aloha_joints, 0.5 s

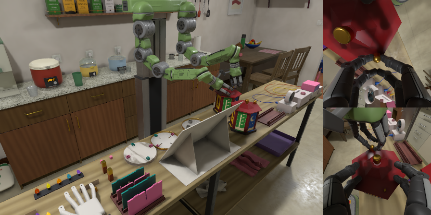R joints -16 -6 54 53 77 -91 52, 539 126 180, 14 81 -57, 98 -17 0, 80, tips 18 -48 147, 18 48 147, -18 49 147, -18 -48 147. L joints 0 -4 58 63 41 -139 12, 550 247 175, 14 19 -97, -81 59 0, 11, tips 18 13 146, 18 -14 146, -18 -5 143, -18 6 143. Torso joints 814. Base. Camera 1258 -1021 709, -68 57 -46, 64 77 0
[0.002, -0.077, 1.018, 1.104, 0.720, -2.421, 0.217, 0.09, 0.018, 0.013, 0.146, 0.018, -0.014, 0.146, -0.018, -0.005, 0.143, -0.018, 0.006, 0.143, -0.275, -0.101, 0.941, 0.934, 1.340, -1.589, 0.904, 0.63, 0.018, -0.048, 0.147, 0.018, 0.048, 0.147, -0.018, 0.049, 0.147, -0.018, -0.048, 0.147, 0.814, 0.000, 0.000, 0.000]

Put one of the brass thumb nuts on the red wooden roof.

[0.110, -0.069, 0.893, 1.282, 0.966, -2.373, -0.938, 0.00, 0.018, -0.002, 0.139, 0.018, 0.009, 0.135, -0.018, 0.006, 0.137, -0.018, -0.006, 0.137, -0.277, -0.100, 0.934, 0.930, 1.333, -1.585, 0.897, 0.64, 0.018, -0.048, 0.147, 0.018, 0.047, 0.147, -0.018, 0.050, 0.147, -0.018, -0.050, 0.147, 0.813, 0.000, 0.000, 0.000]
